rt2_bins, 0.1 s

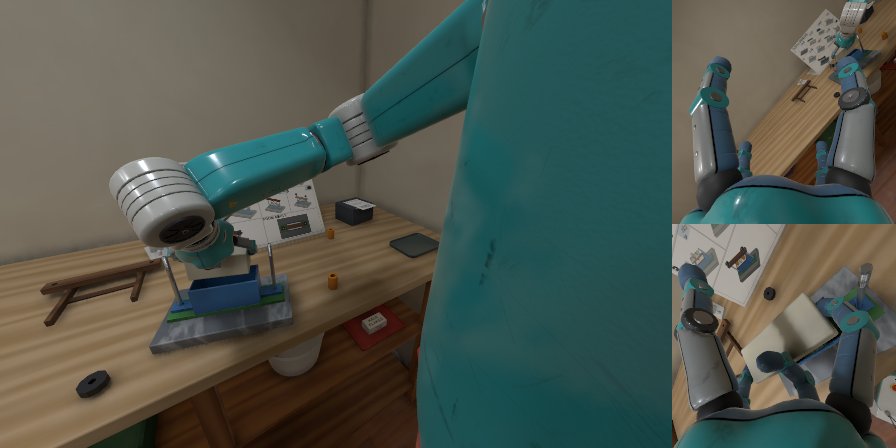R 493 -288 141, 52 -49 -69, -48 50 -72, 59, tips 0 -90 114, 52 0 123, 0 -17 79, -60 0 122. L 344 318 389, 59 -80 -7, -80 -59 5, 126, tips 0 73 123, 73 0 123, 0 -73 123, -73 0 123. Base. Head -60 23. Camera 122 -80 361, 46 -80 -40, -87 -50 0

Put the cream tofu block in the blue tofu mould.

0 127 128 125 129 129 129 136 128 128 128 128 128 128 128 128 128 128 128 128 128 128 128 128 128 128 0 128 128 128 128 128 128 128 128 128 128 128 128 128 128 128 128 128
